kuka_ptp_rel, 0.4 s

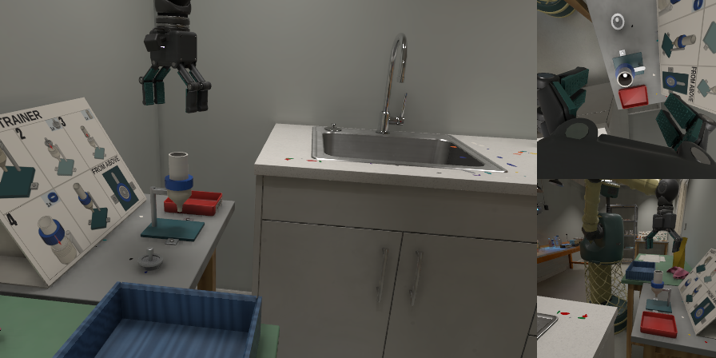R joints 138 18 11 75 -23 -66 91, 881 -350 279, 1 0 -100, 100 8 1, 112. Torso joints 580. Camera 215 171 404, 59 -74 -31, -77 -63 4

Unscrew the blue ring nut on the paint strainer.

PTP_REL {A1 -1.44, A2 -2.08, A3 -3.47, A4 1.59, A5 3.69, A6 4.25, A7 12.42}
GRIP(85.2)
